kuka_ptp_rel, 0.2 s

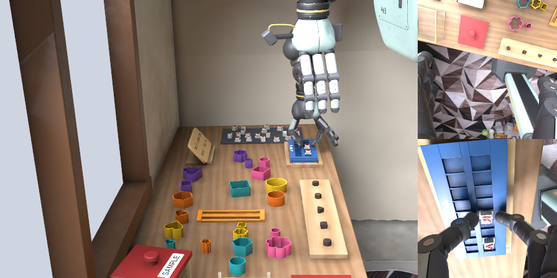R joints 45 79 -91 124 -54 -29 -45, 259 -354 46, -3 2 -100, -98 17 4, 20, tips 0 -20 144, 23 94 137, 0 18 146, -23 87 141. L joints -14 135 16 125 -60 32 -124, 417 357 409, 0 0 -100, 0 -100 0, 126, tips 0 76 145, 23 -74 147, 0 -74 147, -23 -74 147. Torso joints 801. Base. Camera 688 1465 726, -6 -94 -33, -100 8 -5

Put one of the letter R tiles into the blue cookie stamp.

R: PTP_REL {A1 0.24, A2 0.34, A3 0.23, A4 0.55, A5 -0.53, A6 0.10, A7 0.39}
R: GRIP(22.9)
L: PTP_REL {A1 0.10, A2 -0.05, A3 -0.04, A4 0.07, A5 -0.03, A6 -0.02, A7 -0.01}
